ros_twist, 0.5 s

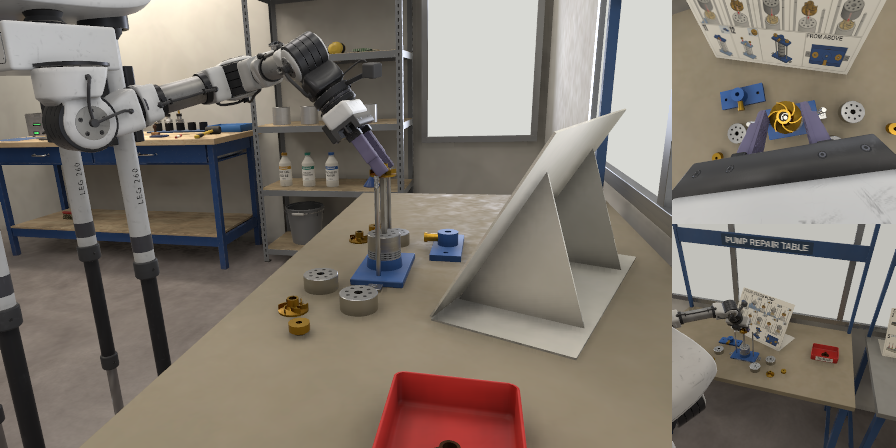R 755 241 191, 54 20 -82, 35 -94 1, 45. Base. Camera 1200 -474 322, -59 76 -26, 80 60 -5

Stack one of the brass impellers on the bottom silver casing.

twist: {linear: {x: 0.000, y: -0.001, z: -0.148}, angular: {x: 0.00, y: 0.00, z: 0.00}}
gripper: {position: 0.034}
cmd_vel: {linear: {x: 0.000, y: 0.000}, angular: {z: 0.000}}
